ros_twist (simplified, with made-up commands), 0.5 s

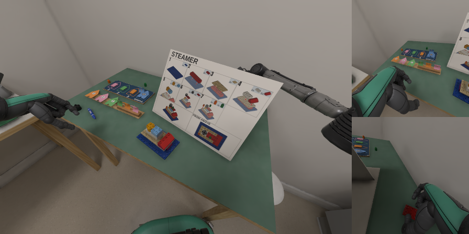R 684 -326 39, -8 33 -94, 97 23 0, 26, tips 16 19 106, 16 75 107, 6 44 74, -10 40 66, -21 39 60. L 476 272 146, 8 -44 -89, -98 -18 0, 29, tips 15 -16 125, 15 -78 125, 6 -43 74, -10 -41 66, -21 -39 59. Base. Head -8 34. Camera 183 -12 432, 68 -11 -73, -13 -99 3

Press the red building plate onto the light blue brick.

right_twist: {linear: {x: 0.007, y: -0.004, z: -0.054}, angular: {x: 0.00, y: 0.02, z: 0.00}}
right_gripper: {position: 0.026}
right_thumb: {thumb_x: 0.000, thumb_y: 0.000, thumb_z: 0.000}
right_index: {index_x: 0.000, index_y: 0.000, index_z: 0.000}
right_middle: {middle_x: 0.000, middle_y: 0.000, middle_z: 0.000}
right_ring: {ring_x: 0.000, ring_y: 0.000, ring_z: 0.000}
right_little: {little_x: 0.000, little_y: 0.000, little_z: 0.000}
left_twist: {linear: {x: 0.000, y: 0.000, z: 0.000}, angular: {x: 0.00, y: 0.00, z: 0.00}}
left_gripper: {position: 0.029}
left_thumb: {thumb_x: 0.000, thumb_y: 0.000, thumb_z: 0.000}
left_index: {index_x: 0.000, index_y: 0.000, index_z: 0.000}
left_middle: {middle_x: 0.000, middle_y: 0.000, middle_z: 0.000}
left_ring: {ring_x: 0.000, ring_y: 0.000, ring_z: 0.000}
left_little: {little_x: 0.000, little_y: 0.000, little_z: 0.000}
cmd_vel: {linear: {x: 0.000, y: 0.000}, angular: {z: 0.000}}
head: {pan: 0.00, tilt: 0.00}
